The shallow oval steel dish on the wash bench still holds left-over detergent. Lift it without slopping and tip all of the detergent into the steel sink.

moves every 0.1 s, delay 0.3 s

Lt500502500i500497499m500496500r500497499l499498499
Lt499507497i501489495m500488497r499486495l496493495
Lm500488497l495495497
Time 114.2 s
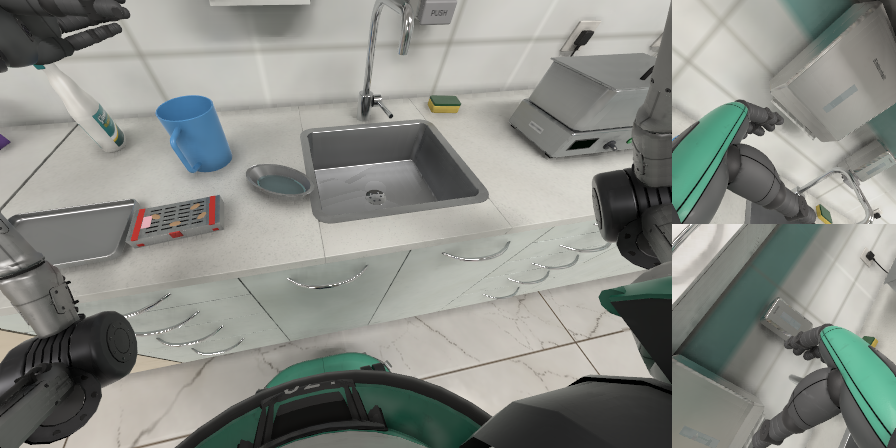C553 R533484349439499579579501561096t515488623i521606624m504606625r487607622l472604602e598549296 L428514347585502552552505415096t515512623i521394624m504394625r487393622l472396602e418586256

Li501490495m500491498r499491496l496495496
Li501492496l497495496
Li501494497l498495496
Ll498495496
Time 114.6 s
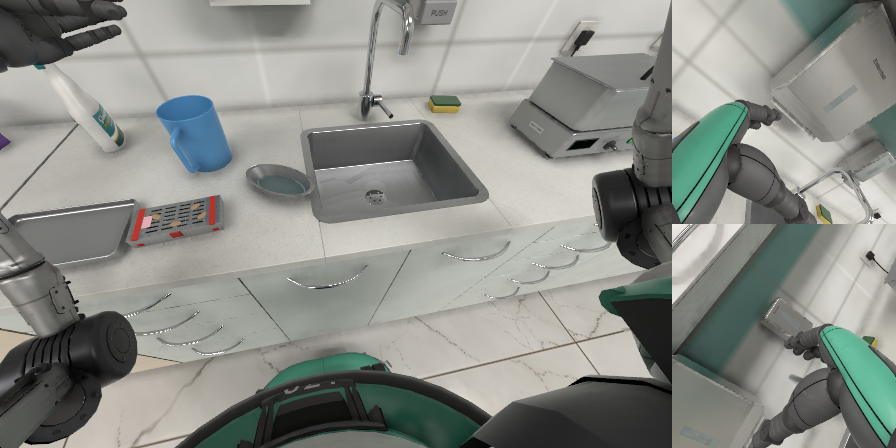C553 R533484349439499580580501561096t515488623i521606624m504606625r487607622l472604602e598549296 L428514347585502552552505415096t514518620i522386621m504381623r487380617l468391599e418586256

Ll499495496
Ll499495495
Ll499495495
Ll498495495
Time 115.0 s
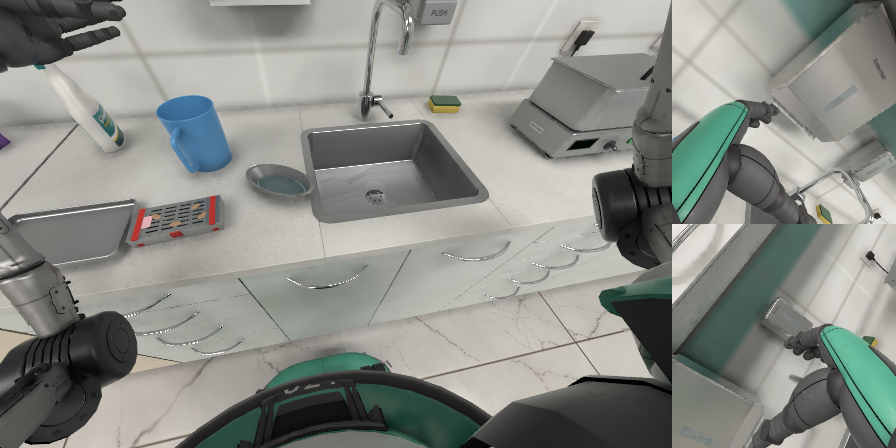C553 R533484349439499580580501561096t515488623i521606624m504606625r487607622l472604602e598549296 L428514347585502552552505415096t514519620i523380618m504380623r486379616l466387596e418586256

hold
Ll498495495
hold
L501501500500501501500l499497497
L502504501500502504500
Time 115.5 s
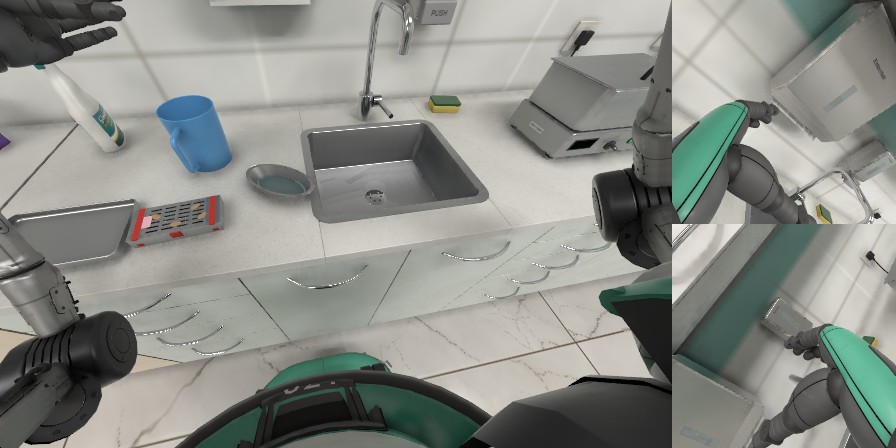C553 R533484349439499579580501561096t515488623i521606624m504606625r487607622l472604602e598549296 L428514347585502552552505415096t514519620i523380618m504380623r486379616l464381591e418586256

L504509502500504508500
L507514503499506512500
L509519503499508515500
L509521504499509517500
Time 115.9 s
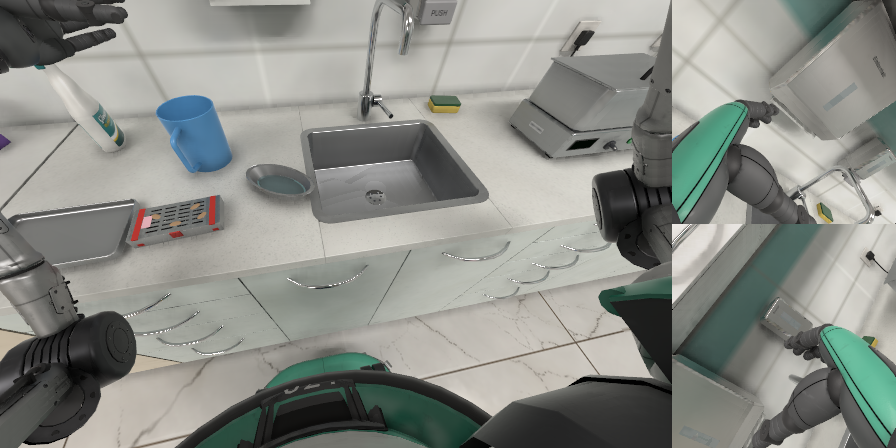C553 R533484349439499580580501561096t515488623i521606624m504606625r487607622l472604602e598549296 L429515347586505551550507414096t514519620i523380618m504380623r486379616l463379588e417586256

L510522504499509517500
L510522504499509517500
L511523504499509517500
L511524504499509518500
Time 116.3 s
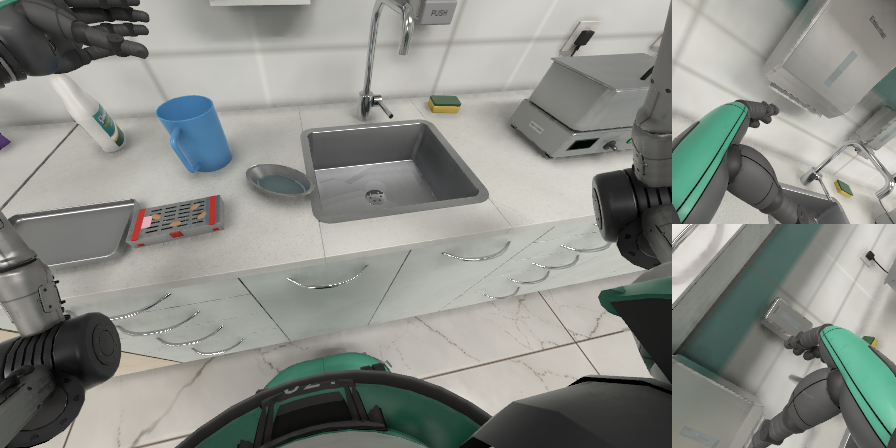C553 R533484349439499580580501561096t515488623i521606624m504606625r487607622l472604602e598549296 L432524348588524541538515409096t514519620i523380618m504380623r486379616l463379588e413583255

L511525504499509518500
L511525504499509517500
L511526504499509517500
L512526504499509517500
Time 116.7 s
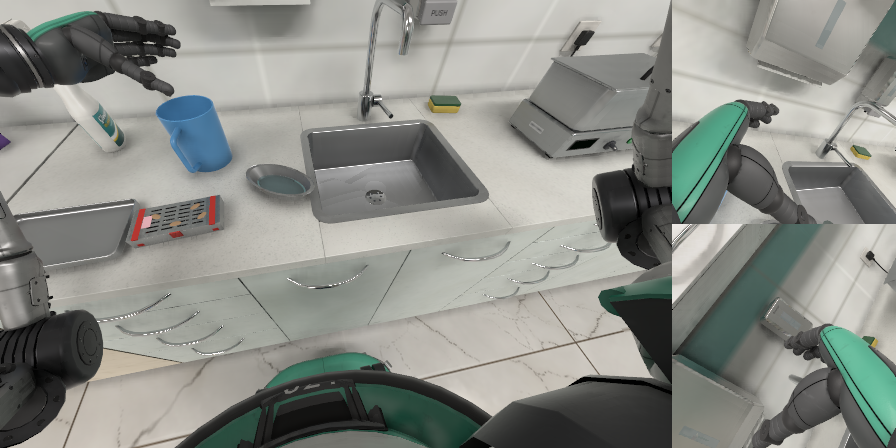C553 R533484349439499580580501561096t515488623i521606624m504606625r487607622l472604602e598549296 L437536350583549528519521404096t514519620i523380618m504380623r486379616l463379588e409580256

L512527504499509517500
L512528504499509517500
L512529504499509518500
L512530504499509518500
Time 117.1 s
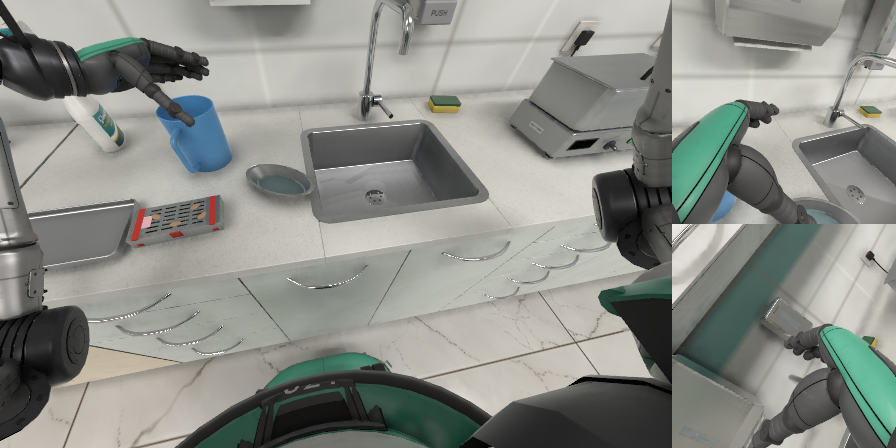C553 R533484349439499580580501561096t515488623i521606624m504606625r487607622l472604602e598549296 L441546351573566518504522402096t514519620i523380618m504380623r486379616l463379588e407578257

L512531504499509517500
L512531504499509517500
L513531503499508517500
L512530503499508516500
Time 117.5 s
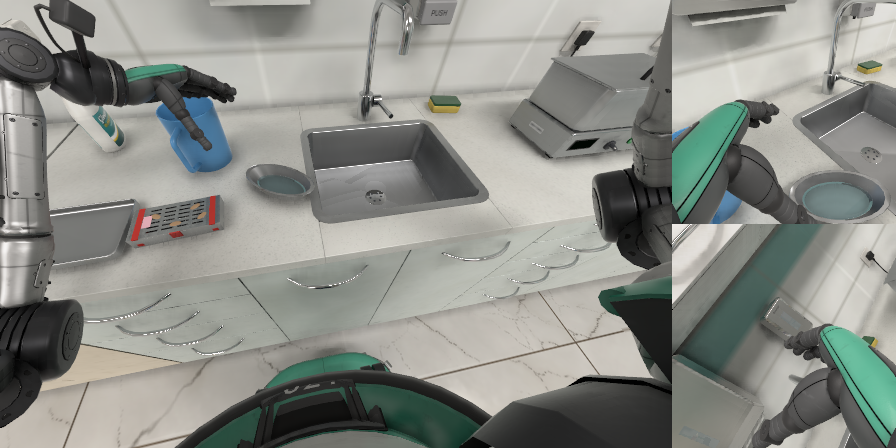C553 R533484349439499580580501561096t515488623i521606624m504606625r487607622l472604602e598549296 L446561353554584507484518403096t514519620i523380618m504380623r486379616l463379588e407576259

L509524502500507512500
L506516501500505508500
L503508500500502505500
L501502500
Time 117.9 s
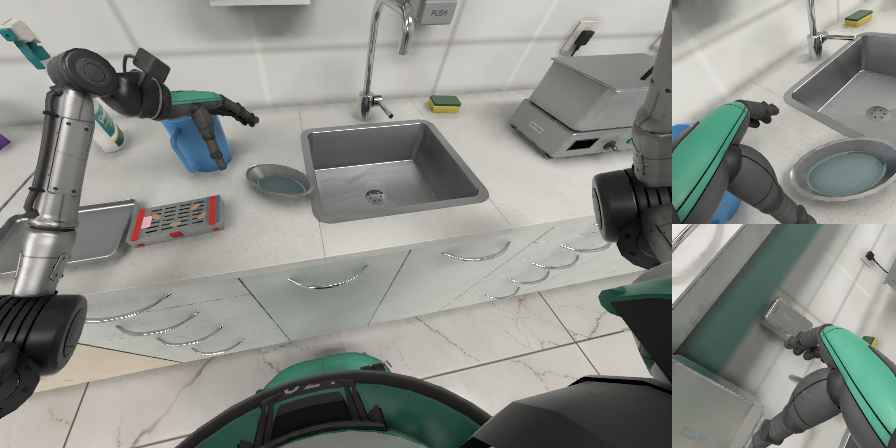C553 R533484349439499580580501561096t515488623i521606624m504606625r487607622l472604602e598549296 L450573354535594500470511405096t514519620i523380618m504380623r486379616l463379588e408574262

hold
hold
L506501498
L512504496
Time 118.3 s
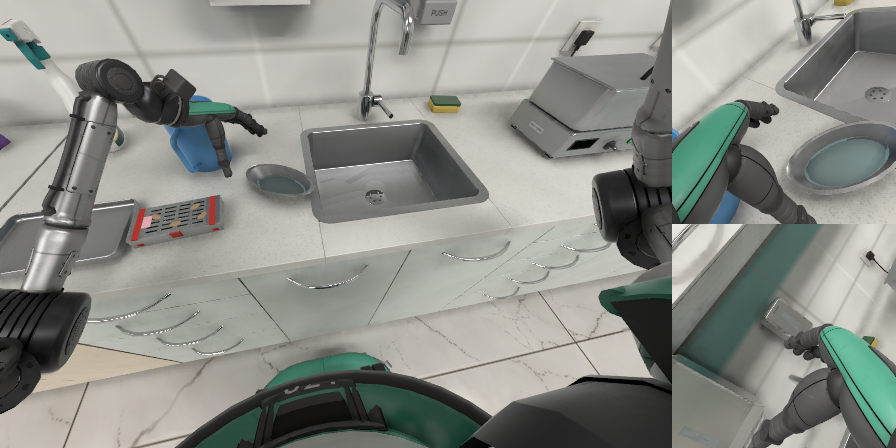C553 R533484349439499580580501561096t515488623i521606624m504606625r487607622l472604602e598549296 L450575354531595499468510406096t514519620i523380618m504380623r486379616l463379588e408574262

L520510493500501499500
L525514491
L525518491
L522520492500501500500
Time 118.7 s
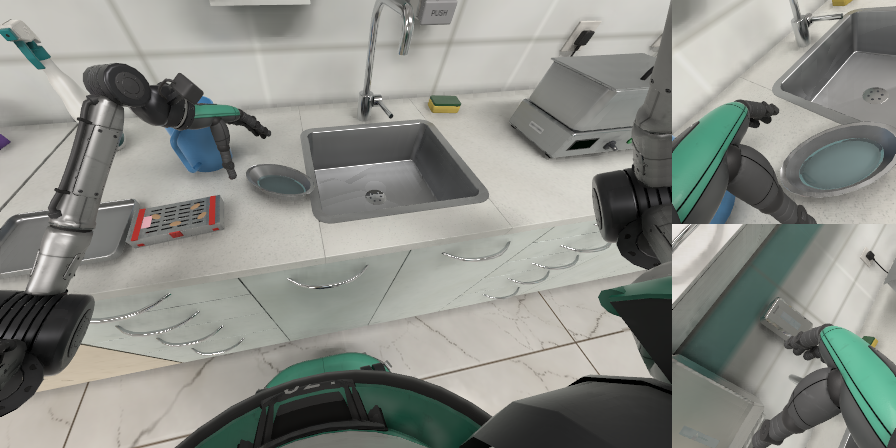C553 R533484349439499580580501561096t515488623i521606624m504606625r487607622l472604602e598549296 L455577353531595499467510406096t514519620i523380618m504380623r486379616l463379588e409576261

L515521494
L511520495
L507516497
L505512498
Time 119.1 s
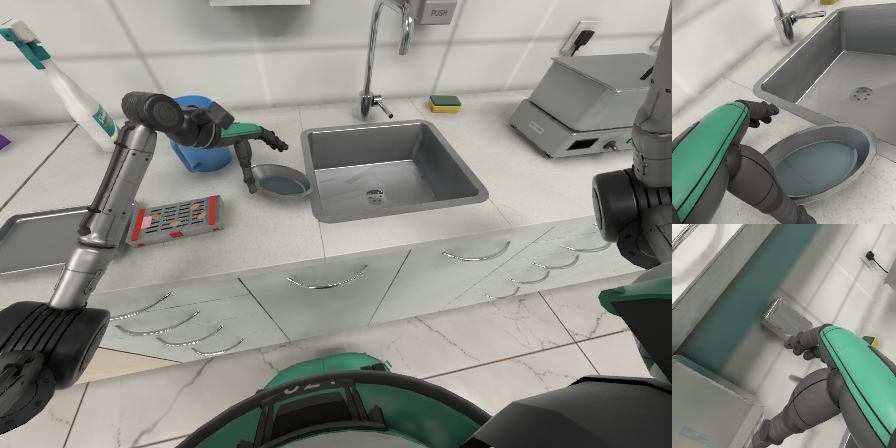C553 R533484349439499580580501561096t515488623i521606624m504606625r487607622l472604602e598549296 L464586350531595499466510406096t514519620i523380618m504380623r486379616l463379588e412581258

L502507499
hold
hold
hold
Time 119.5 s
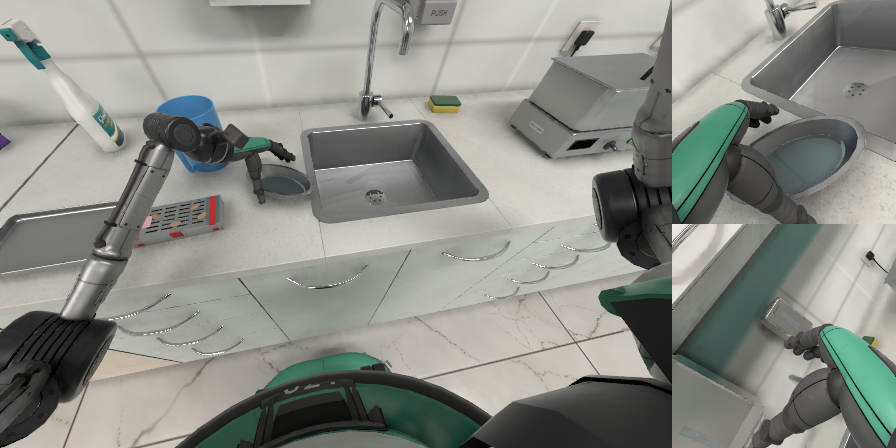C553 R533484349439499580580501561096t515488623i521606624m504606625r487607622l472604602e598549296 L466591349532595499466510406096t514519620i523380618m504380623r486379616l463379588e413583256

L500501500
L500503500
L499504499
L499504499
L499504499
L500505500
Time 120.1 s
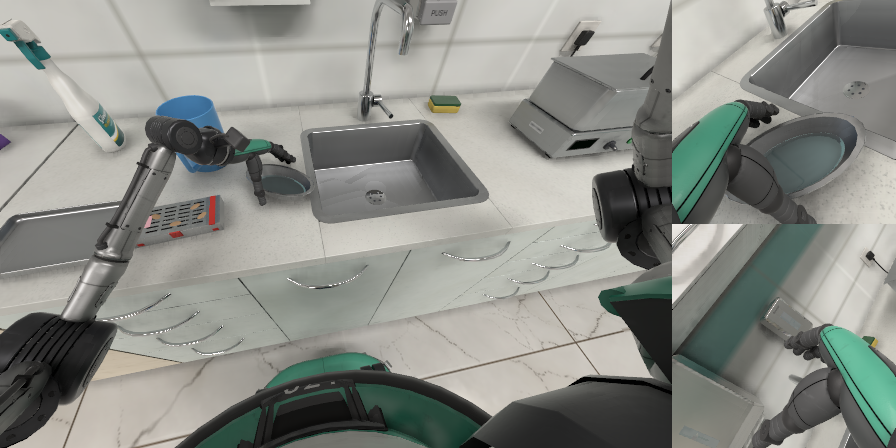C553 R533484349439499580580501561096t515488623i521606624m504606625r487607622l472604602e598549296 L466592349531595499466510406096t514519620i523380618m504380623r486379616l463379588e413583256

L500505500
L500505500
L500505499
L500499500t496495502
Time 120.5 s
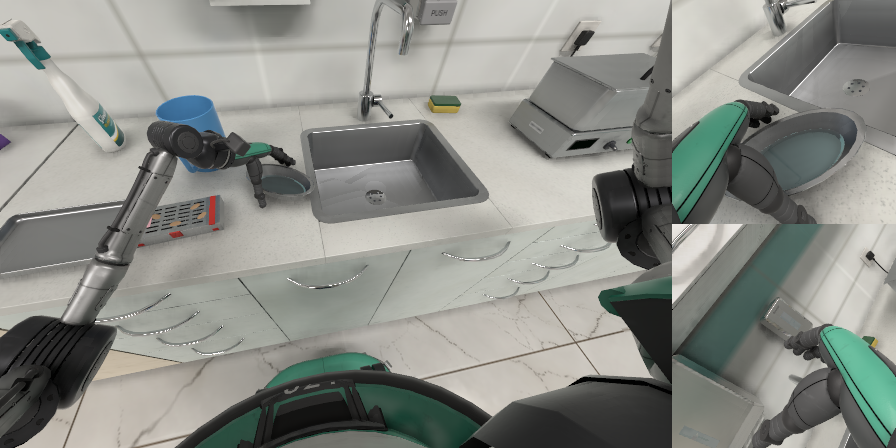C553 R533484349439499580580501561096t515488623i521606624m504606625r487607622l472604602e598549296 L465593349531595499466510406096t514519620i523380618m504380623r486379616l463379588e413584255

hold
L500499500
hold
hold
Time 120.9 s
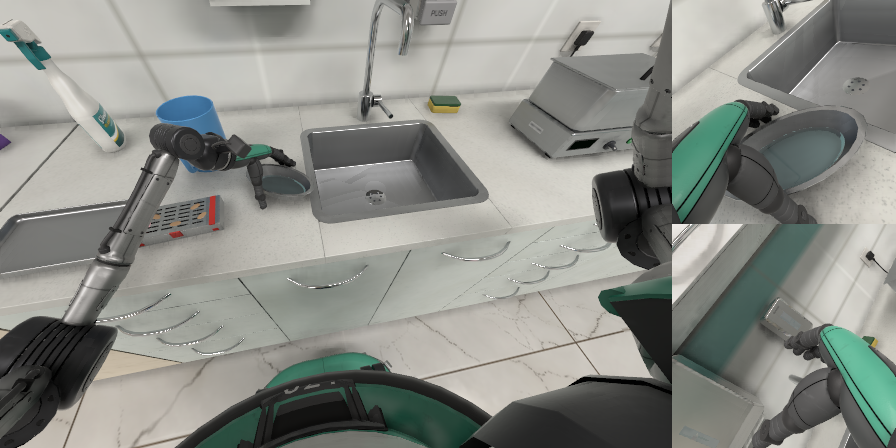C553 R533484349439499580580501561096t515488623i521606624m504606625r487607622l472604602e598549296 L465594349531595498466509406096t512517621i523380618m504380623r486379616l463379588e413584256

hold
L500496500
L500491500
L500492500
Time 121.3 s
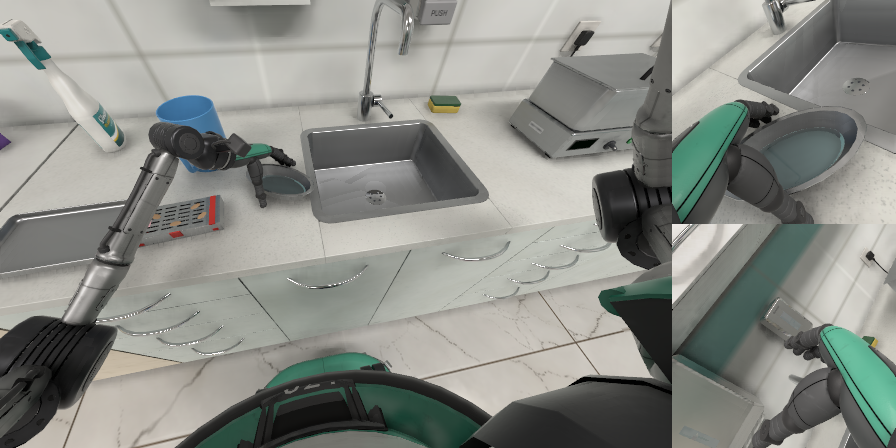C553 R533484349439499580580501561096t515488623i521606624m504606625r487607622l472604602e598549296 L465594349531595499466510406096t512516621i523380618m504380623r486379616l463379588e413584255

hold
L500499499500499500500
hold
hold
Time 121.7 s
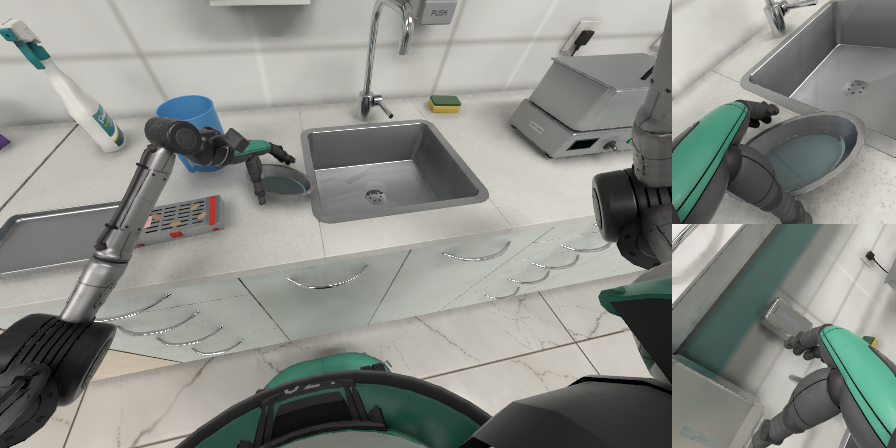C553 R533484349439499580580501561096t515488623i521606624m504606625r487607622l472604602e598549296 L465591349531595499466510406096t511515622i523380618m504380623r486379616l463379588e413583256

Lt502498501i499507504m500509502r501508504
Lt505491502i499512506m500513504r501513505
Lt507484504i499512506m499514504r499513505
Lt506475505i501513505m499514503r497513504
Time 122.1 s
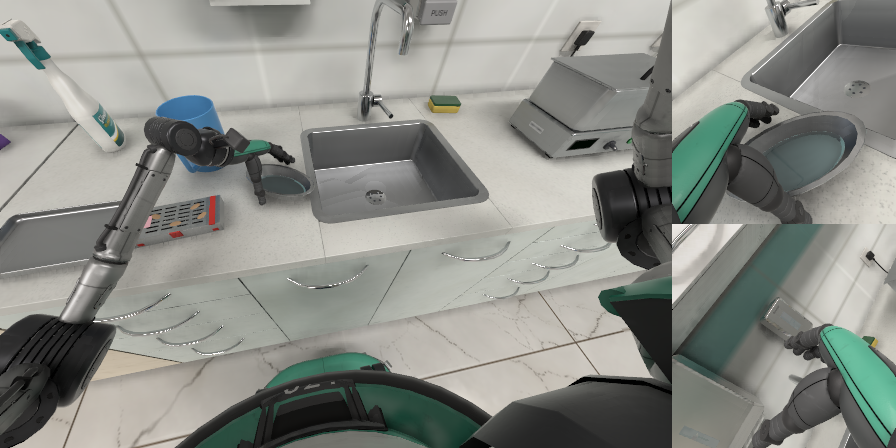C553 R533484349439499580580501561096t515488623i521606624m504606625r487607622l472604602e598549296 L465591349531595499467510406096t511513622i522384620m504385624r487384618l463379588e413583256

Lt503483503i501513504m499514502r498513503
Lt499490502i501513504m500514501r500513503
Lt495494501i501513504m500514500r501513502
Lt494492501i501513504m500514500r501513501
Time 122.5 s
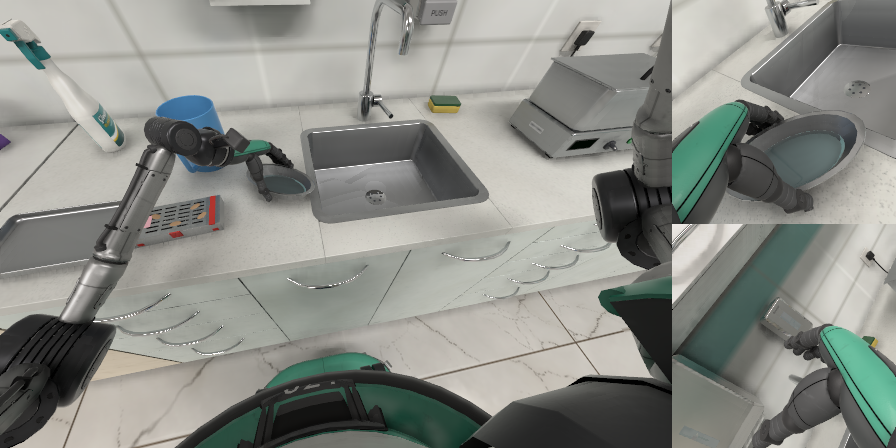C553 R533484349439499580580501561096t515488623i521606624m504606625r487607622l472604602e598549296 L465591349531595499467510406085t517497626i523393624m503401628r485399623l463379588e413583256

Li501513503m501513499r501513501
L500501500t497484502i500510502m501513499r501513500
Li500507502m501513499r501513500
Lt498482502i500505501m501513498r501513500
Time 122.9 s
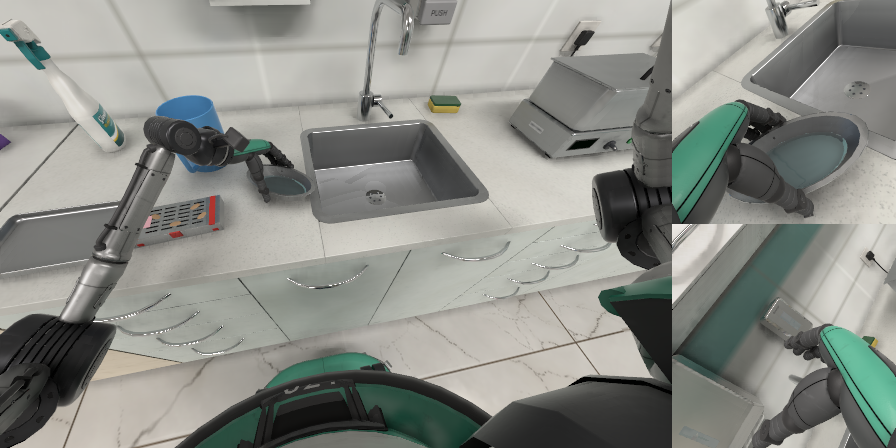C553 R533484349439498580580501561096t515488623i521606624m504606625r487607622l472604602e598549296 L465591349532595499467510406087t515506625i524400626m503410628r485410625l463379588e413583256

hold
L500503499
L500505499
L500506499
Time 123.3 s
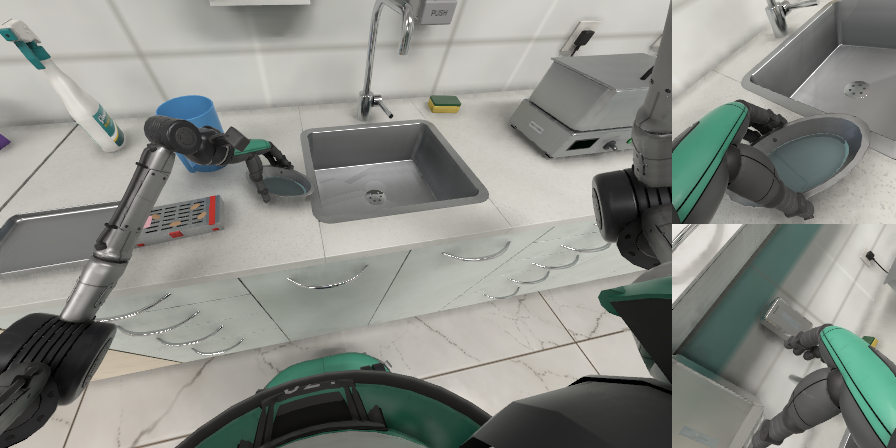C553 R533484349439499580580501561096t515488623i521606624m504606625r487607622l472604602e598549296 L465591349531595499467510406085t515507624i524401626m503413628r486415625l463379588e413583256

L500505499i500508502
L500502499
L500498500
L500491500
L500484500
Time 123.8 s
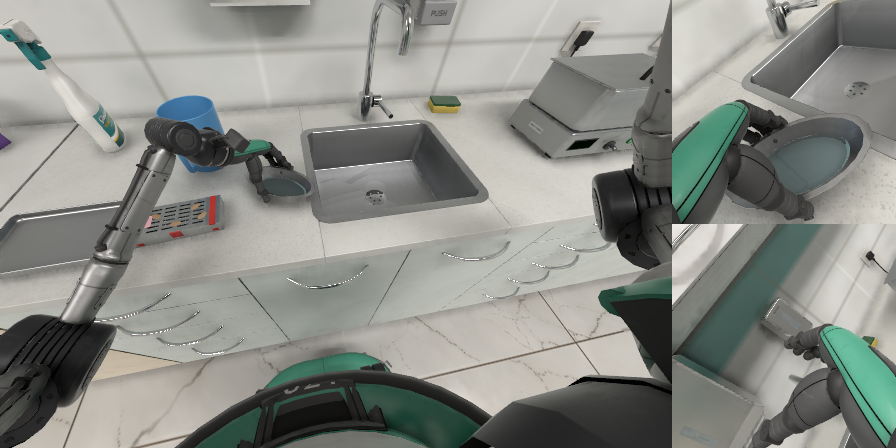C553 R533484349439498580580501561096t515488623i521606624m504606625r487607622l472604602e598549297 L465591349532595500467510406084t515507624i524402627m504414628r486416625l463379588e413583256

L500482499i500506501
L501487499
L500493500
hold
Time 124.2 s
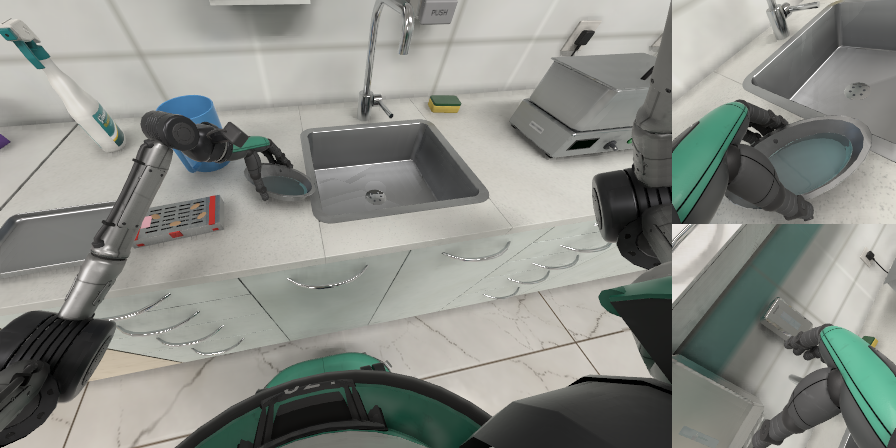C553 R533484349439499580580501561096t515488623i521606624m504606625r487607622l472604602e598549296 L465586349531595499467510406084t514507624i524402627m503414628r486418625l463379588e413582257

hold
hold
L503496501
L508493504
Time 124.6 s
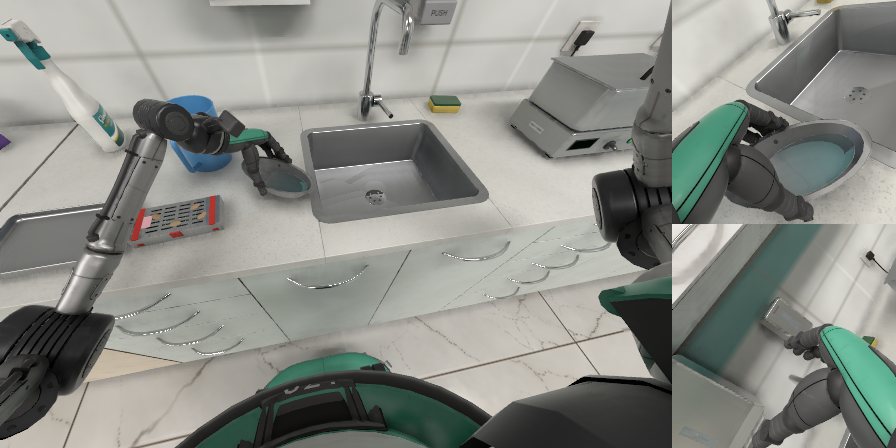C553 R533484349439499580580501561096t515488623i521606624m504606625r487607622l472604602e598549296 L465585349531595499467510406083t514507624i525403627m503415628r486418625l463379588e412581258

L515491509
L521492514
L528492519
L534493522i499506501r501506500
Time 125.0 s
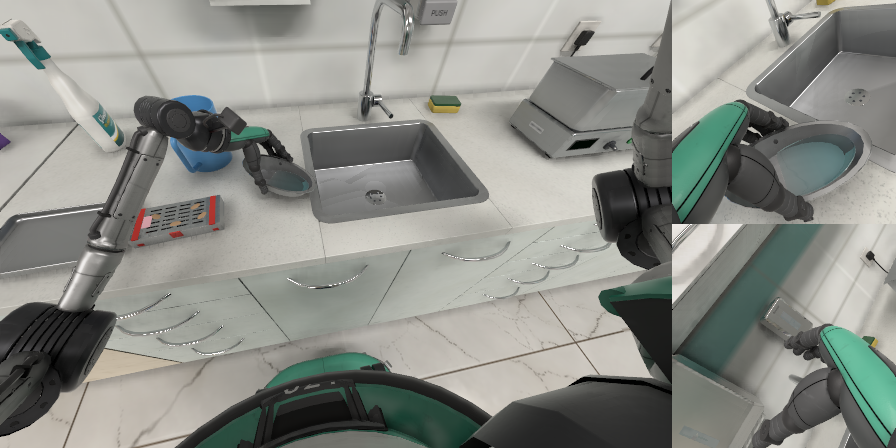C553 R533484349439499580580501561096t515488623i521606624m504606625r487607622l472604602e598549296 L468583351531595499467510406083t514507624i525404627m503415628r486418625l463379588e415580261

L535494523501500501500i500506501r501508499e522486524
L533494521502500503500i500507501r501509499e514480523
L525492516504500507500i500507501r501510499e506475521
L519489511505500511500t500483502i500501500m501510498e502474518
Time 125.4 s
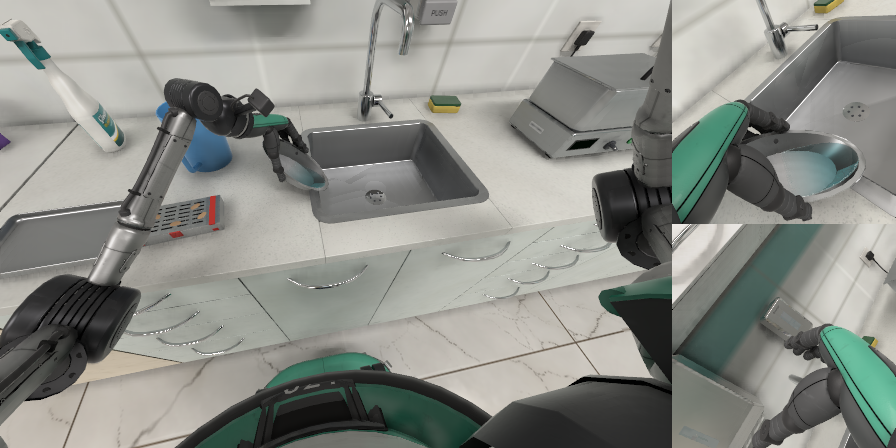C553 R533484349439499580580501561096t515488623i521606624m504606625r487607622l472604602e598549296 L481580360531595498467509406080t513506624i525408628m503414628r486420625l463379588e423575271

L512487506507499514500t499485502i501495499m501511498e503478515
L509487503507499515500
L506488500507500515500
L505490499506500515500
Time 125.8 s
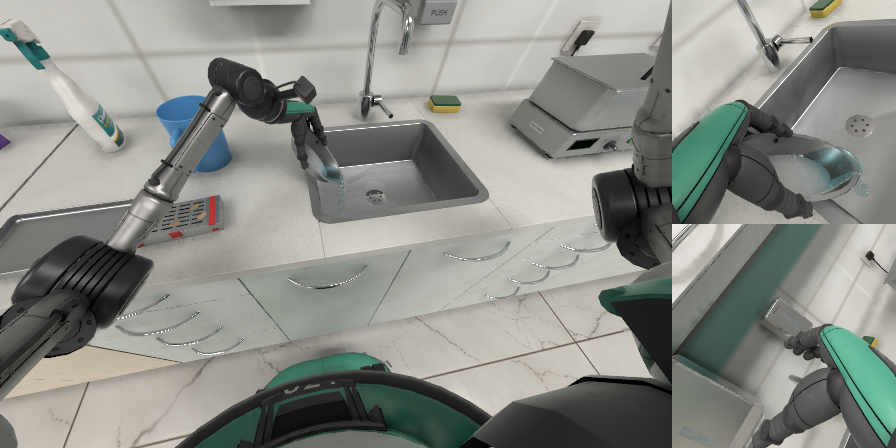C553 R534483351440499580580501560096t515488623i521606624m504606625r487607622l472604602e598547297 L490575367517598504464510407074t515504625i525417629m503413628r486420625l463379588e425564281

L505491498506500514500
L505491498506500513500
L505493497505500513500
L506493497505500513500
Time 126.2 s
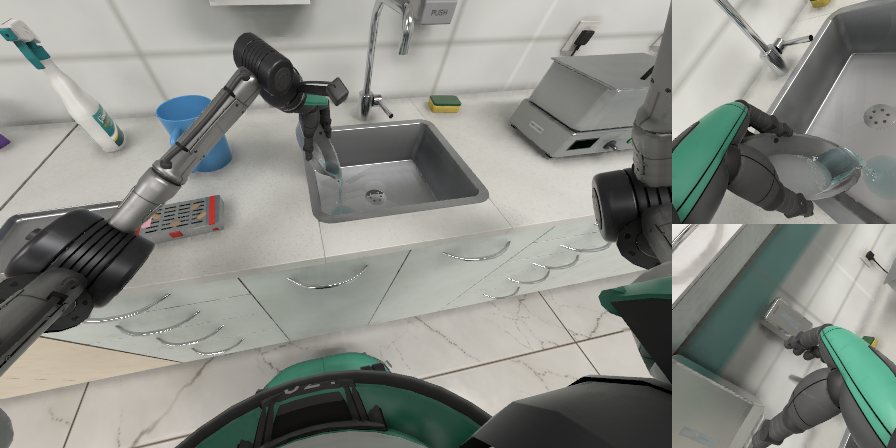C553 R533484349439499580580501561096t515488623i521606624m504606625r487607622l472604602e598549296 L490573365499599512464511407074t515504625i525416629m503413627r486420625l463379588e428561282

L507494497505500513500
L507495497505500513500
L507495497505500513500
L507495497505500513500
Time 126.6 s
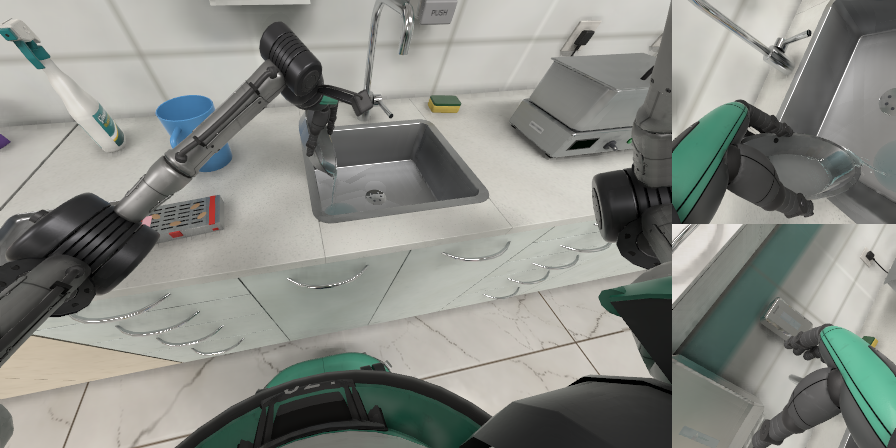C553 R533484349439499580580501561096t515488623i521606624m504606625r487607622l472604602e598549296 L492570365479596520462510408074t516504625i525416629m503413627r486420625l463379588e431557284

L508495496505500513500
L508496496505500514500
L509497496506500514500
L509498496506500513500
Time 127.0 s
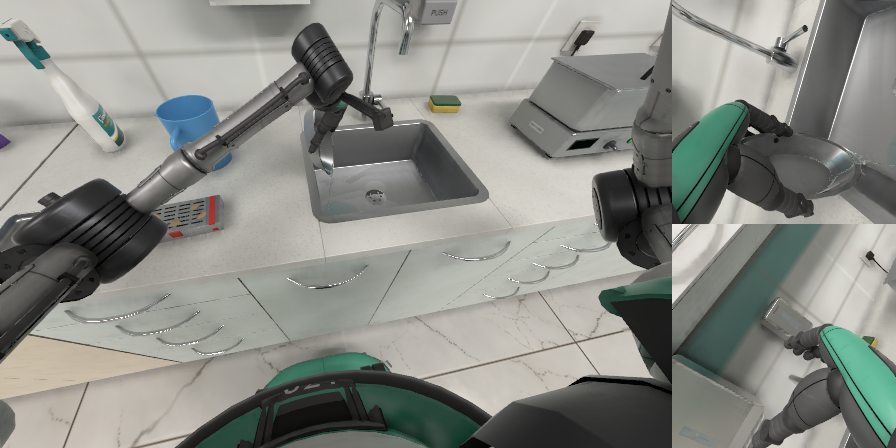C553 R533484349439499580580501561096t515488623i521606624m504606625r487607622l472604602e598549296 L494568364464590525460510409074t516504625i525416629m503413627r486420625l463379588e435553286

L510498496505500513500
L510497496505500514500e514489504
L512498495506501515500e514484505
L512498495507500516500e515480505
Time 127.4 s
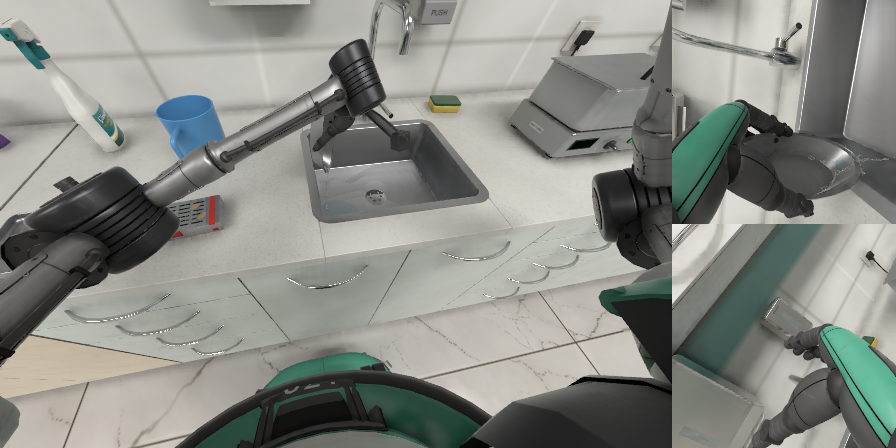C553 R533484349439499580580501561096t515488623i521606624m504606625r487607622l472604602e598549296 L498567363445577532459508409074t516504625i525416629m503413627r486420625l463379588e440550288

L513499494507500516500e518479504
L513499494506500516500e520485502
L513500494506500516500e521492500
L514500495506500516500e524495499
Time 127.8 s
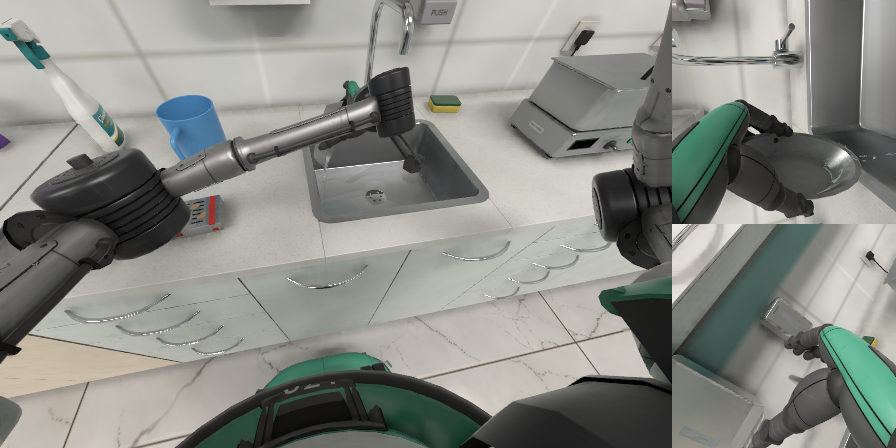C553 R533484349439499580580501561096t515488623i521606624m504606625r487607622l472604602e598549296 L501566361432563538457507410075t516504625i525416629m503413627r486420625l463379588e446543290

L513500495506500515500
L512500495506500514500e520502497
L508500496504500510500e514506497
L505500497502500506500e507507497
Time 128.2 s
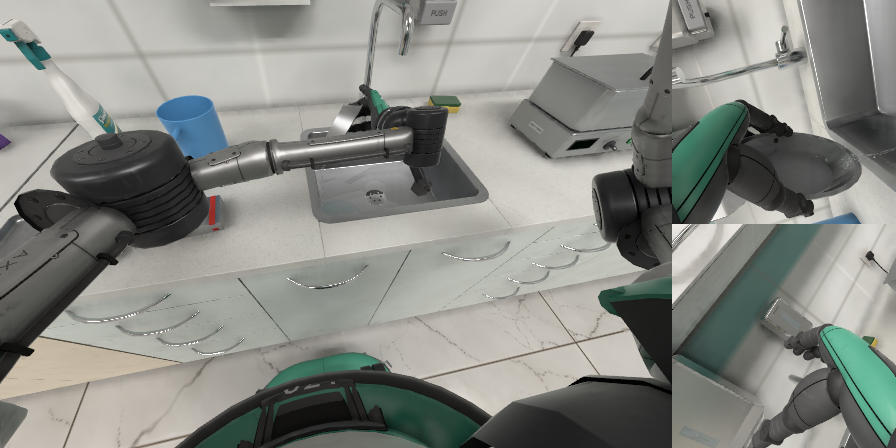C553 R533484349439499580580501561096t515488623i521606624m504606625r487607622l472604602e598549296 L507566359419540542456504410075t516504625i525416629m503413627r486420625l463379588e456541290

L502499499
hold
hold
hold
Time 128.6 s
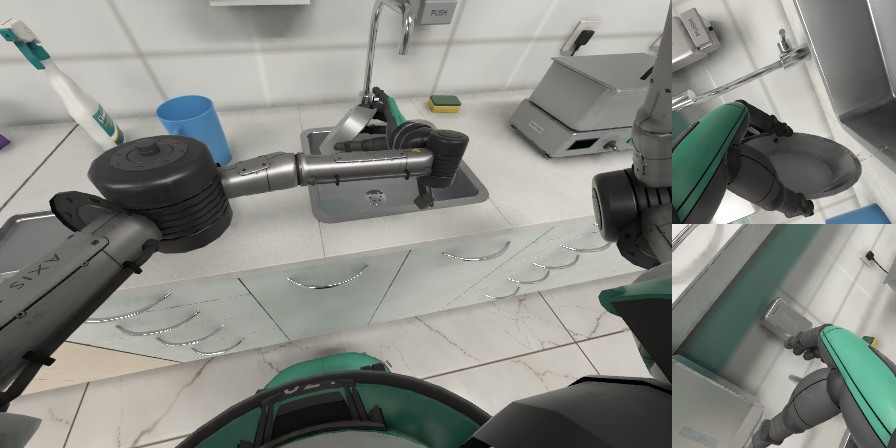C553 R534482351440499580580501560096t515488623i521606624m504606625r487607622l472604602e598547297 L510563360416530544454503411075t516504625i525416629m503413627r486420625l463379588e460541291

hold
hold
hold
hold
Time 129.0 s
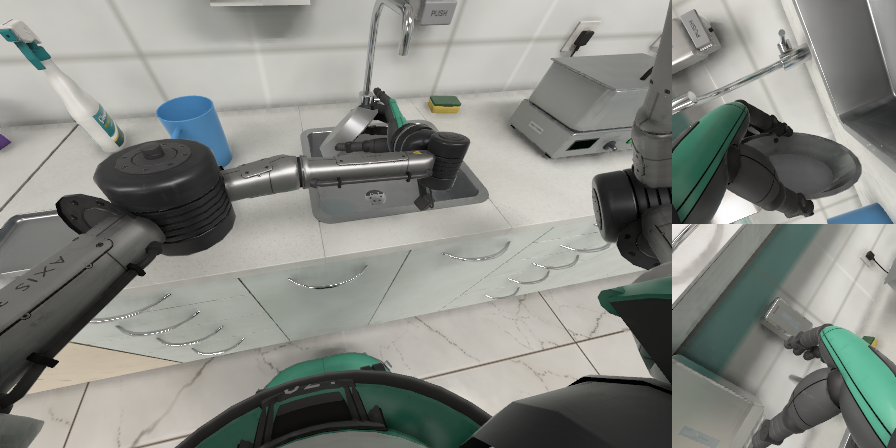C553 R533485349439499580580501561096t515488623i521606624m504606625r487607622l472604602e598549296 L509565358415530543455503411075t516504625i525416629m503413627r486420625l463379588e460543289

hold
hold
hold
hold
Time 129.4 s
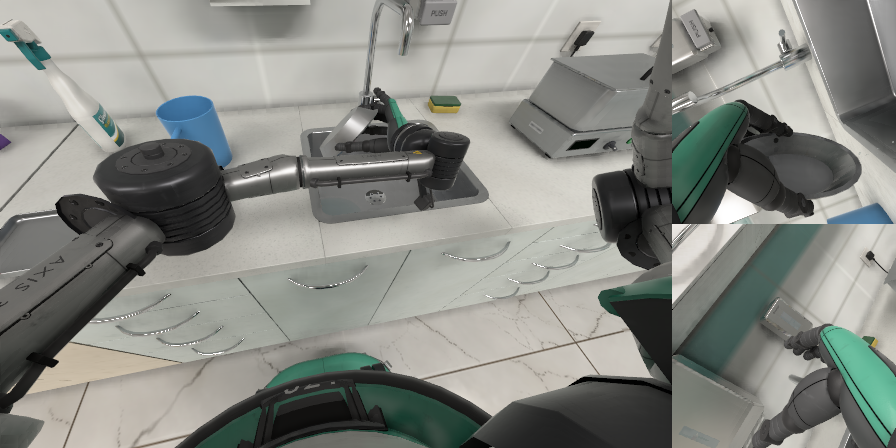C553 R533485349439499580580501561096t515488623i521606624m504606625r487607622l472604602e598549296 L509565358415530544455503411075t516504625i525416629m503413627r486420625l463379588e460543289

hold
hold
hold
L498499501500500498500
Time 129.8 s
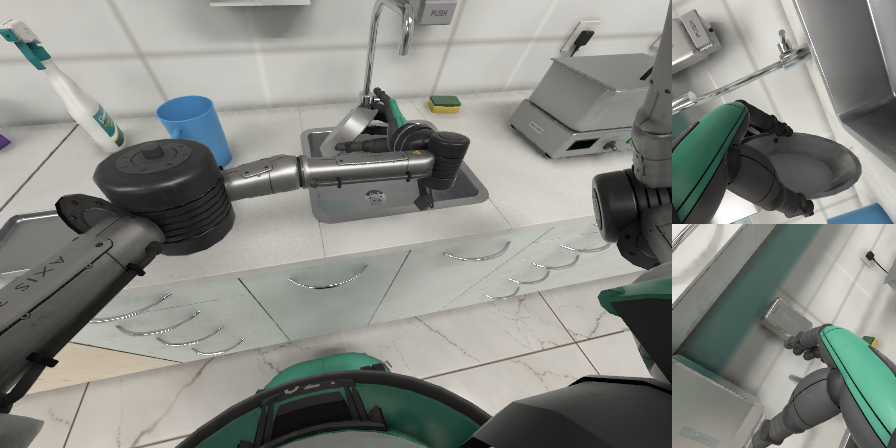C553 R533485349439499580580501561096t515488623i521606624m504606625r487607622l472604602e598549296 L509565358415530544455503411075t516504625i525416629m503413627r486420625l463379588e460543289

L494499502498500495500
L490500504496500490500
L486500505494500485500
L484499506493500483500e474499503
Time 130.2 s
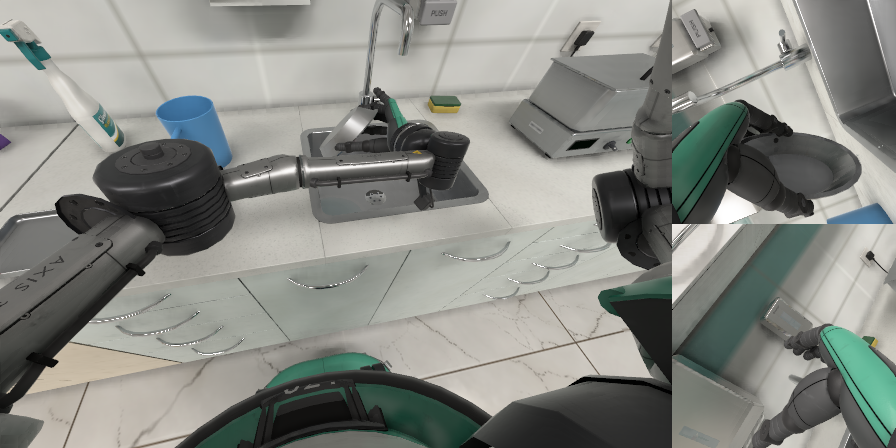C553 R533485349439499580580501561096t515488623i521606624m504606625r487607622l472604602e598549296 L509565359416533543455504411075t516504625i526416629m503413627r486420625l463379588e458543289

L484499506493500482500e473494503
L485499506493500482500e473491502
L486499505492500482500e473492501
L486499505492500482500e474498499
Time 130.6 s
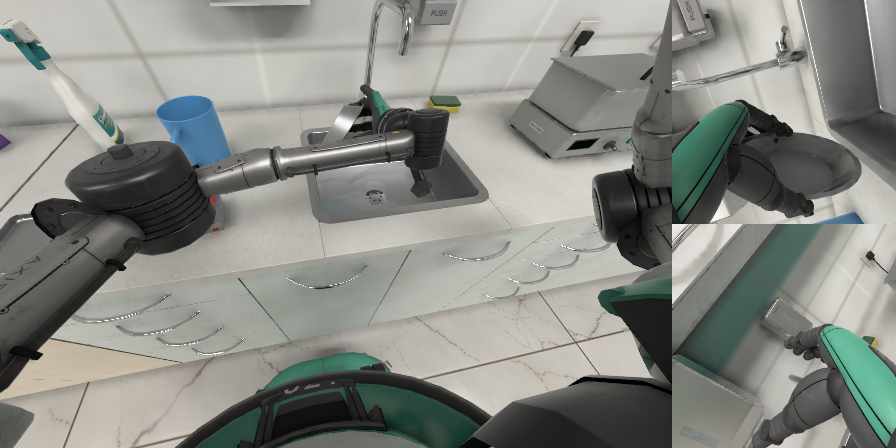C553 R534483351440499580580501560096t515488623i521606624m504606625r487607622l472604602e599547297 L504564363427554541455506411075t516504625i526416629m503413627r486420625l463379588e449541293

L486501505492500481500e475505497
L486501505493500481500
L486502505493499482500
L488503504493499482500
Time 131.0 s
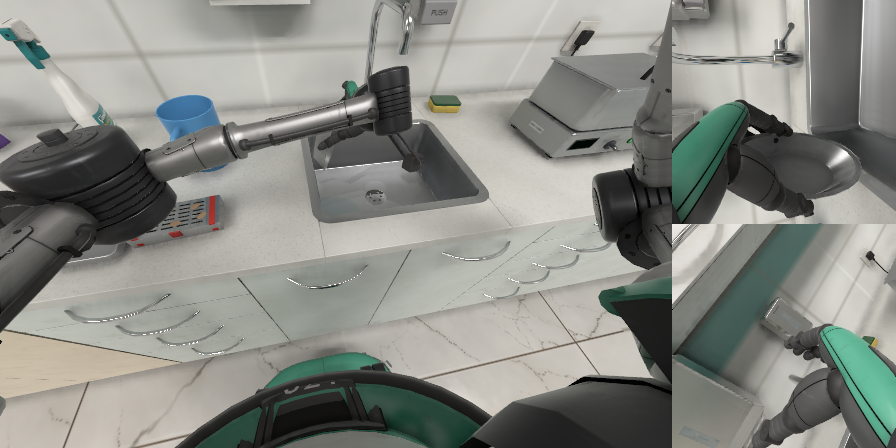C553 R533484349439499579579501561096t515488623i521606624m504606625r487607622l472604602e598549296 L499567362441573534458508410075t516504625i526415629m503413627r486420625l463379588e438541290

L489504504493500482500
L489505504493500482500
L490505504493500482500
L491506503493500482500
